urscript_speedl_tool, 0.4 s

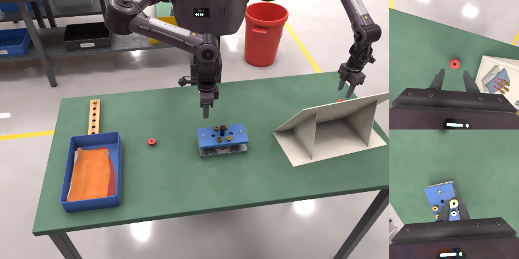R 31 857 930, -1 100 0, -2 0 100, 19. L 658 937 1145, 0 100 0, 31 0 -95, 46. Base. Camera 1872, -1 72 70, 100 1 0

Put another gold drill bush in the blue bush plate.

speedl(in_tool([-0.194, -0.078, 0.028, 0.00, 0.01, -0.23]), a=5) # right
rq_move(254) # right
speedl(in_tool([0.000, 0.000, 0.000, 0.00, 0.00, 0.00]), a=5) # left
rq_move(149) # left
set_base([0.000, 0.000, 0.000])
